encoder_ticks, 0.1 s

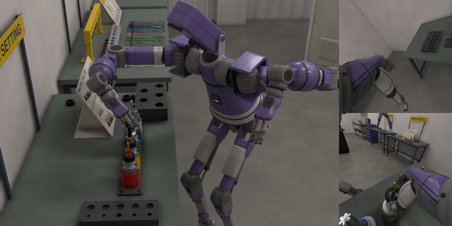R joints 120 52 -90 90 130 -74 -34, 470 -145 195, -40 9 -91, 26 97 -2, 43, tips 16 19 124, 24 77 126, 6 76 125, -10 43 56. L joints 104 117 -47 128 98 -74 27, 335 429 322, 0 0 -100, -99 -17 0, 96, tips 15 12 123, 21 -106 124, 4 -106 125, -13 -107 122. Torso joints 385. Base. Camera 1569 1148 1217, -62 -60 -50, -69 73 -1
3416,2643,1020,3074,3528,1205,1656,43,16,19,124,24,77,126,6,76,125,-10,43,56,3226,3382,1513,3501,3160,1210,2351,96,15,12,123,21,-106,124,4,-106,125,-13,-107,122,385,0,0,2048

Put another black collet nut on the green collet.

3393,2643,1019,3074,3516,1221,1644,28,18,39,120,23,67,124,6,67,123,-10,43,56,3227,3382,1512,3501,3160,1210,2350,96,15,12,123,21,-106,124,4,-106,125,-13,-107,122,385,0,0,2048
